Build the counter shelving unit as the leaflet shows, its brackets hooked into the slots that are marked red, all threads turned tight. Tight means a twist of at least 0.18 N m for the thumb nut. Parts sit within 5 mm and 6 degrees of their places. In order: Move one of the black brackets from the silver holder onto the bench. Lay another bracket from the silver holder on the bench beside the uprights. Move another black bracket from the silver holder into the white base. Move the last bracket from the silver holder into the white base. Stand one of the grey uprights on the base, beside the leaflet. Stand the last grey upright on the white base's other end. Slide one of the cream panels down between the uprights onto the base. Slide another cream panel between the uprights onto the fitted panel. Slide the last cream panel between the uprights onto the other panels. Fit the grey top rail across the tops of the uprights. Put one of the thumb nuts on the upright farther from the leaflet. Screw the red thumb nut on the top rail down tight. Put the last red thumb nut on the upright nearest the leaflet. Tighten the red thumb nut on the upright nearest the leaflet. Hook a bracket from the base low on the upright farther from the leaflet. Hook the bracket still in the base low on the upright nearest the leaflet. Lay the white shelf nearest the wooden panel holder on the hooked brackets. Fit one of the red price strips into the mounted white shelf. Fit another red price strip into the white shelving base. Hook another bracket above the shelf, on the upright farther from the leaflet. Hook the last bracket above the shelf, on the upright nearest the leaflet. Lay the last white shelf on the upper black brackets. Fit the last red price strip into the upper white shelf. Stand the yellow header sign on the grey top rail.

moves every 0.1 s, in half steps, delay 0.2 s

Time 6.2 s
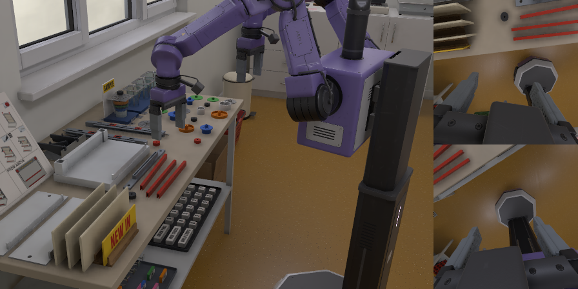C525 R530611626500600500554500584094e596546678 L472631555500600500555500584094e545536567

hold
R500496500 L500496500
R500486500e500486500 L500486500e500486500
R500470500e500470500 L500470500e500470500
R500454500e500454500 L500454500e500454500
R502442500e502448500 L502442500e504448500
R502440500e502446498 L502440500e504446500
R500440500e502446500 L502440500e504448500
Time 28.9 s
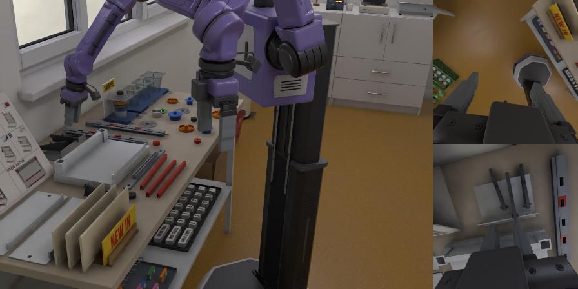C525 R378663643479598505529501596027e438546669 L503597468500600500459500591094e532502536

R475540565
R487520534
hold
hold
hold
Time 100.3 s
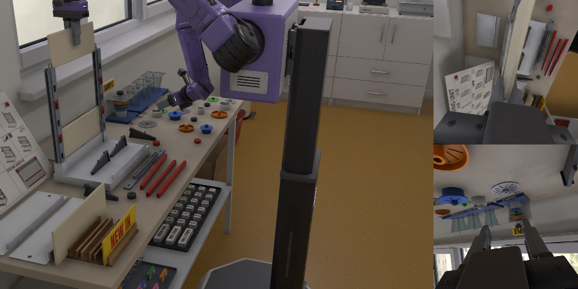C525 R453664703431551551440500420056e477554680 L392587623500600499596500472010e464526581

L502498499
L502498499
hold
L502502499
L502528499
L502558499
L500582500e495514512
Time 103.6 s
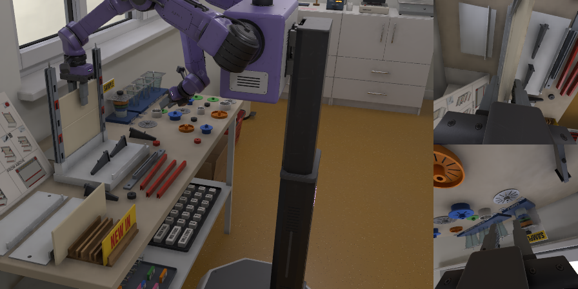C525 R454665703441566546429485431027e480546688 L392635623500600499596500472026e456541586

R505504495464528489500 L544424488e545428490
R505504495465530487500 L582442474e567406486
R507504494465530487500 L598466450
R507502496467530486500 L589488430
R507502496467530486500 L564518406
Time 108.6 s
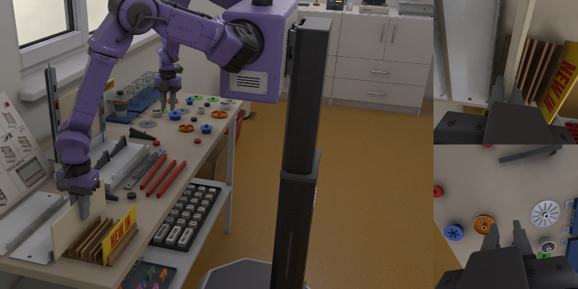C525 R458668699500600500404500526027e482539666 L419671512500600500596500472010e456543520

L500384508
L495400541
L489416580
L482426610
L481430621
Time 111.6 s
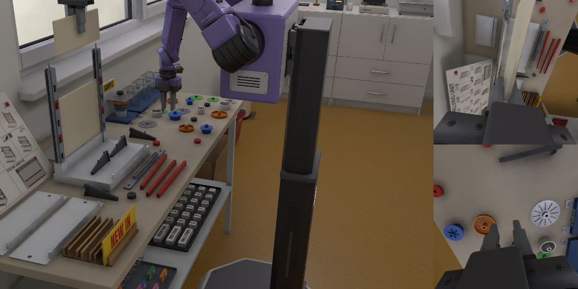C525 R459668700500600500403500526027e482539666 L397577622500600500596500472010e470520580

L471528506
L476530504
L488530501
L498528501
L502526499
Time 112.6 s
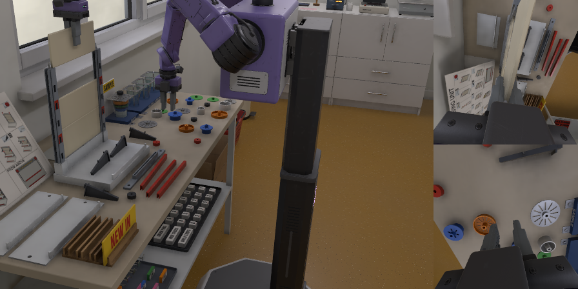C525 R458668700500600500404500526027e482539666 L392587623500600500596500472010e465525582

hold
hold
L500528500
L500558500
L502580499
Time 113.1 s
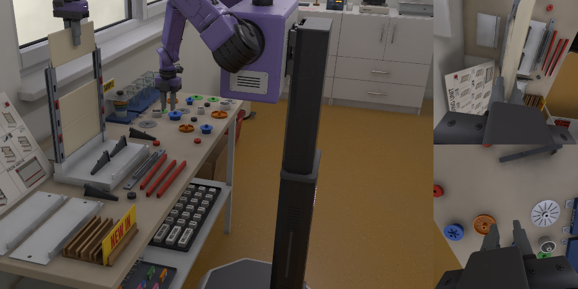C525 R459668700500600500404500526027e482539666 L392588623500600500596500472010e465525582

L500582500
L500582500
L502580499
L502560499
L500538500
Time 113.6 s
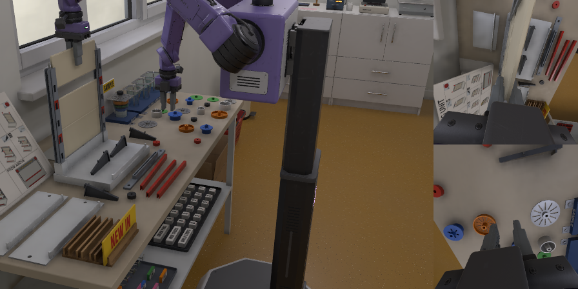C525 R458668700500600500404500526027e482539666 L392605623500600500596500472010e463528583

L500518500
L502510499
hold
hold
L500502500
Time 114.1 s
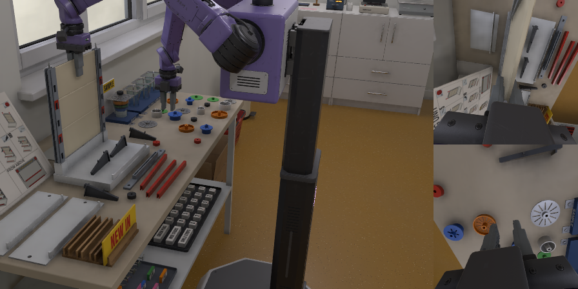C525 R459668700500600500404500526027e482539666 L392612623500600500596500472010e462531584

hold
hold
L500502500498500501524
hold
L500498500
L500492500
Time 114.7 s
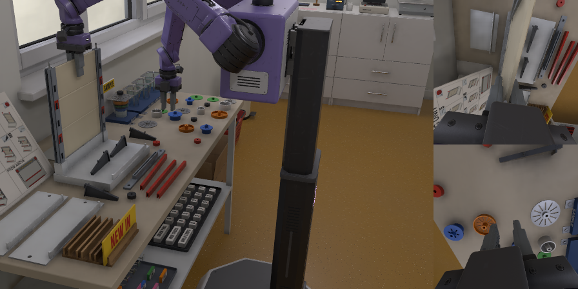C525 R459668700500600500404500526027e482539666 L392612623500600500596500472029e462531584

L500466500
L500440500
L500416500
L508412498
L542422487e546442487
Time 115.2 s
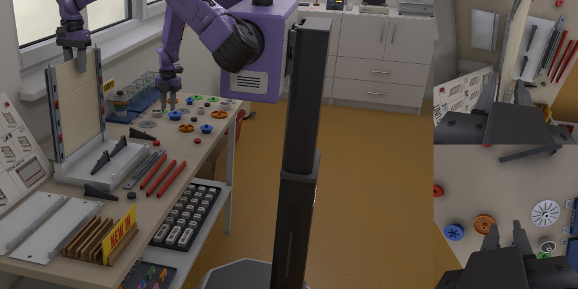C525 R458668700500600500404500526027e482539666 L392608623500600499596500472034e463529584

L581444478e576418483
L605476474e585416477
L606510478e568434469
L589554486
L572592497
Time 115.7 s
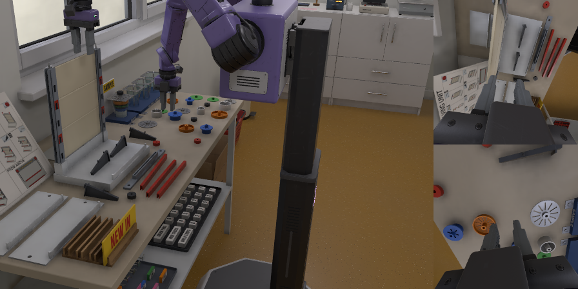C525 R458668700500600500403500526027e482539666 L403593620499600499596501472034e474516580

L561616502499498498500e496502499
L559622505
L562620506
L563620504e481524520
L562620506502500499500e472530520
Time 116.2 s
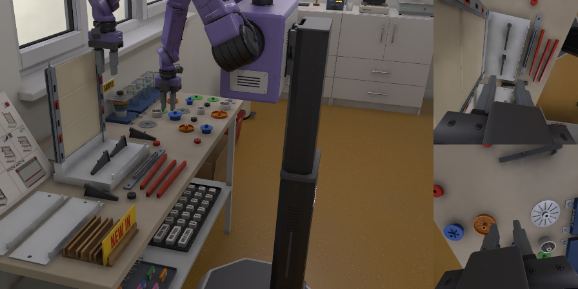C525 R458668700500600500404500526027e482539666 L419611619499600499596500473034e478512578

L560620507e469536525
L558620507e466542528
L559620505e468548536
L561620504e464556535
L561620504500498500500e464564535
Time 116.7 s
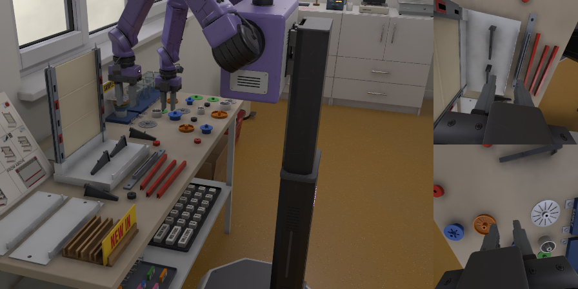C525 R459668700500600500404500526027e482539666 L432638620500600500596500473034e473519584

L562620506e464572537
L555614506e471574537
L538578504e481554528
L519538503e492526515
L506510500e499506504
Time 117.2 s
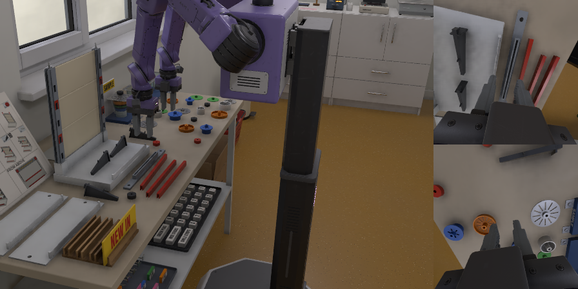C525 R459668700500600500404500526027e482539666 L445665621500600499597500474034e465534592

hold
hold
hold
hold
hold
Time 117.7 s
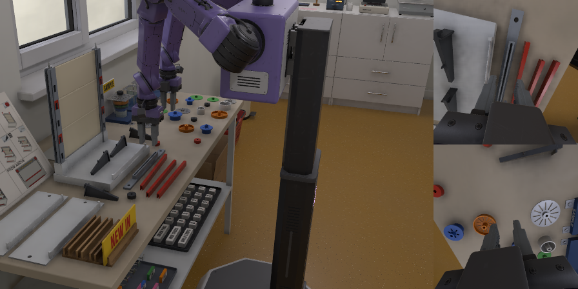C525 R459668700500600500404500526027e482539666 L448670621500600500597500474034e464537594

L498500501
hold
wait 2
L497526482500502500500
L495554468
L493576460502502499500
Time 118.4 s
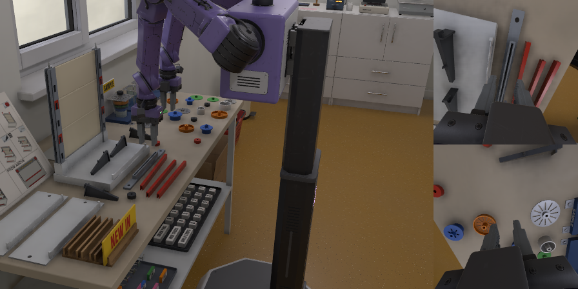C525 R459668700500600500404500526027e482539666 L447670622500600500597500474034e464537594

L491580467
L494570479
L497556488
L501534496
hold
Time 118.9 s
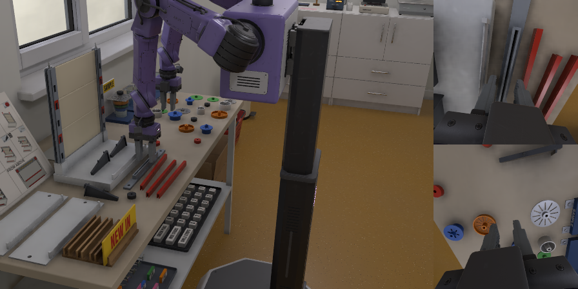C525 R458668700500600500404500526027e482539666 L446684615500600501596500473034e459548594

hold
hold
L500500500500500500466
hold
hold
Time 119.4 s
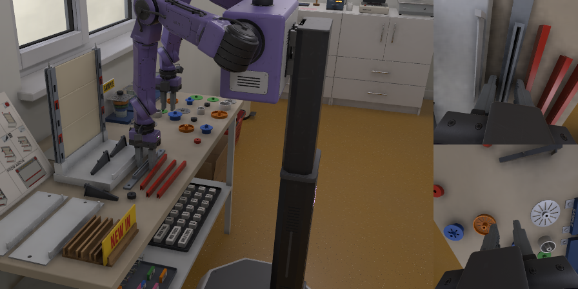C525 R459668700500600500404500526027e482539666 L446688615500600501596500473034e458552596

hold
L500494500
L500466500
L499430498
L495396495
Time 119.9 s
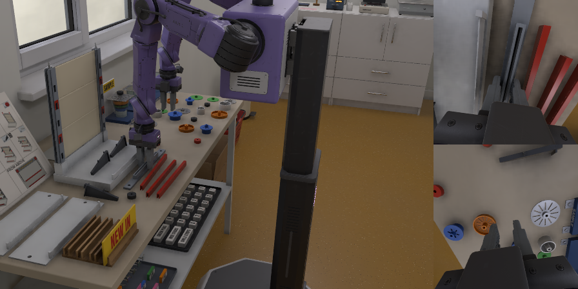C525 R459668700500600500404500526027e482539666 L446688615500600501596500473011e458552595

L490374492
L487364491
L483360490
L476364494
L466366497
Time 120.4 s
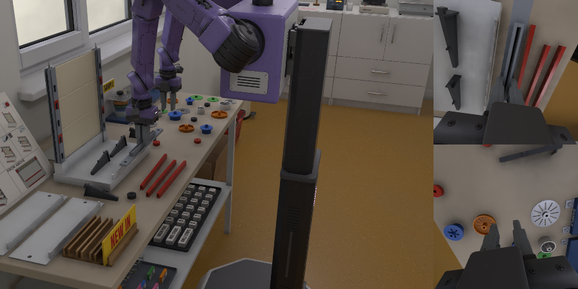C525 R459668700500600500404500526027e482539666 L444664613500600501596500473011e462534587

L455370502
L445374504
L436378509
L430380511500502500500
L425380512
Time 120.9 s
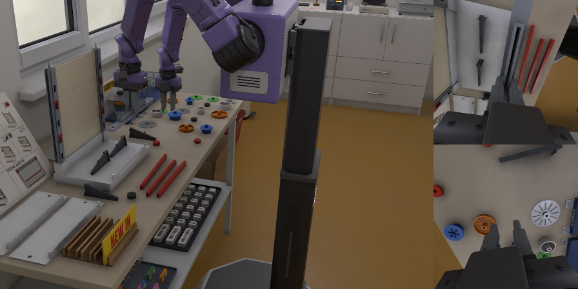C525 R459668700500600500404500526027e482539666 L436635613500600501596500473011e468517570

L425382512
L425382514
L425384514
L425384514
L425386514
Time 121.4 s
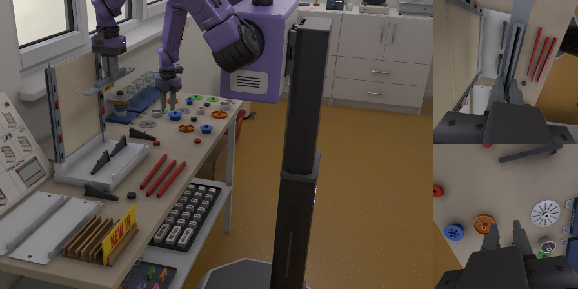C525 R459668700500600500404500526027e482539666 L419609616500600501596500472011e470514562

L425386514
L429390513
L450424507
L474460503
hold
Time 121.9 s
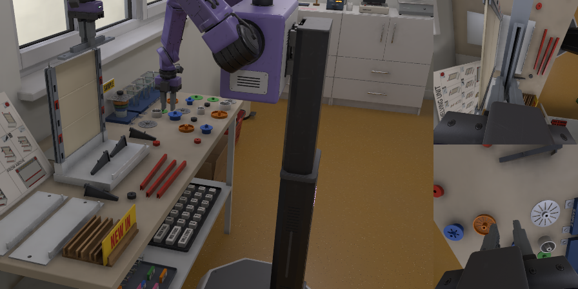C525 R458668700500600500404500526027e482539666 L403585619500600501596500472011e467517565

hold
hold
hold
hold
L483506507
L466512513
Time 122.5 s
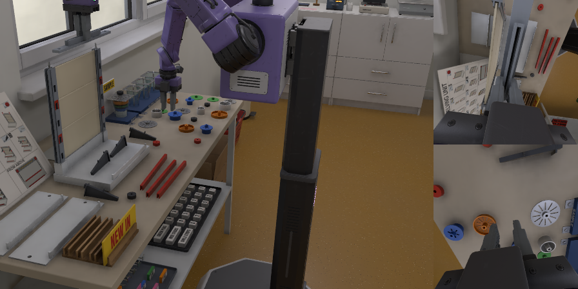C525 R459668700500600500404500526027e482539666 L401582619500600500596500472011e466518566

L455518516
L457520516
L468520513
L479518508
L490520503
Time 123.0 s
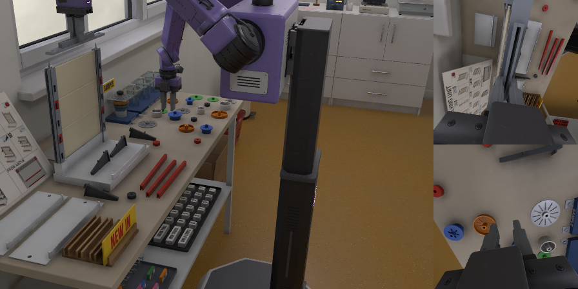C525 R458668700500600500404500526027e482539666 L395585621500600500596500472011e461524570

L496524501
L500526500
L500524500
L500514500
hold
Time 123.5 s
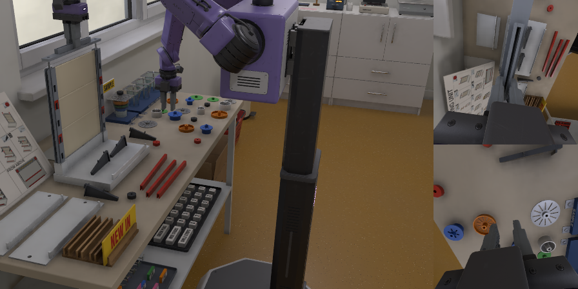C525 R459668700500600500404500526027e482539666 L392590622500600500596500472011e459528572

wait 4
L502498499
hold
hold
hold
L500512500
